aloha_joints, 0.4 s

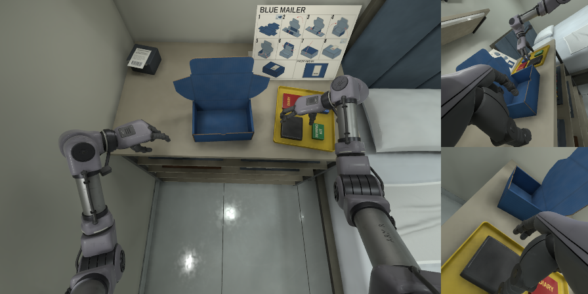R joints 32 26 68 59 -95 -75, 553 -380 874, 0 0 -100, 32 95 0, 96, tips 15 -12 123, 26 105 124, 5 106 125, -11 40 66, -27 37 59. L joints 15 15 113 66 -92 -46, 491 166 974, 11 -32 -94, -32 89 -34, 40, tips 15 -9 124, 24 -84 126, 5 -43 74, -11 -40 66, -27 -38 59. Torso joints 489. Base. Head -9 69. Camera 215 -8 1576, 36 -5 -93, -15 -99 0
[0.258, 0.259, 1.972, 1.159, -1.599, -0.794, 0.42, 0.015, -0.009, 0.124, 0.024, -0.084, 0.126, 0.005, -0.043, 0.074, -0.011, -0.040, 0.066, -0.027, -0.038, 0.059, 0.567, 0.446, 1.191, 1.022, -1.651, -1.311, 1.00, 0.015, -0.012, 0.123, 0.026, 0.105, 0.124, 0.005, 0.106, 0.125, -0.011, 0.040, 0.066, -0.027, 0.037, 0.059, 0.489, 0.000, 0.000, 0.000, -0.150, 1.200]

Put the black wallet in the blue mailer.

[0.258, 0.261, 1.972, 1.160, -1.599, -0.794, 0.42, 0.015, -0.008, 0.124, 0.024, -0.084, 0.126, 0.005, -0.043, 0.074, -0.012, -0.040, 0.066, -0.027, -0.038, 0.059, 0.566, 0.434, 1.145, 1.006, -1.622, -1.345, 1.00, 0.015, -0.012, 0.122, 0.026, 0.106, 0.125, 0.005, 0.106, 0.125, -0.011, 0.040, 0.066, -0.027, 0.037, 0.059, 0.489, 0.000, 0.000, 0.000, -0.149, 1.200]
